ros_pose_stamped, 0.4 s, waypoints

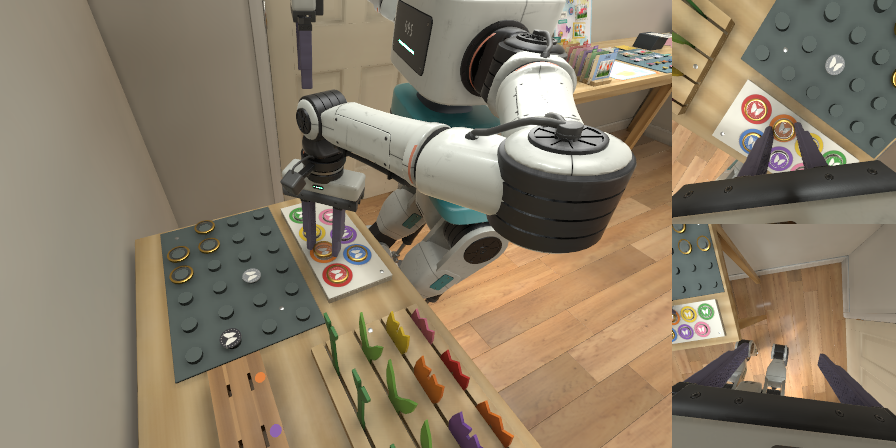R 348 -134 1030, 0 0 -100, 0 -100 0, 128. L 348 263 836, 0 0 -100, 88 -47 0, 40. Base. Camera 398 703 1285, -12 -74 -67, -99 14 2
right_pose: {position: {x: 0.3480, y: -0.1344, z: 1.0302}, orientation: {x: -1.000, y: 0.000, z: 0.000, w: 0.001}}
right_gripper: {position: 0.1280}
left_pose: {position: {x: 0.3480, y: 0.2629, z: 0.8355}, orientation: {x: -0.858, y: -0.513, z: -0.001, w: 0.001}}
left_gripper: {position: 0.0401}
base: {forward: 0.0000, left: 0.0000, turn_left: 0.000}

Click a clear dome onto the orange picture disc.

left_pose: {position: {x: 0.3479, y: 0.2629, z: 0.8327}, orientation: {x: -0.858, y: -0.514, z: -0.001, w: 0.001}}
left_gripper: {position: 0.0292}
base: {forward: -0.0002, left: 0.0000, turn_left: 0.000}
